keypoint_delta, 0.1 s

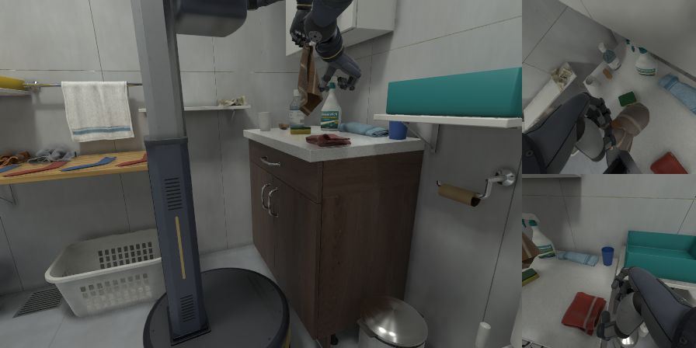R 223 -32 803, -8 81 58, 97 -8 24, 29, tips 16 17 107, 16 77 108, 7 44 74, -10 40 66, -22 39 59. L 188 -212 1127, 6 95 -30, 18 -31 -93, 0, tips 17 -39 107, 21 -54 107, 7 -45 62, -10 -43 56, -22 -42 51. Base. Camera 1000, -1 26 97, 100 3 0

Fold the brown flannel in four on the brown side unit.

R482490524513492515514488510t500500500i500500500m500500499r500501500l500500500 L500500500501499496500501504t502491494i499508496m500500501r500500500l500500500
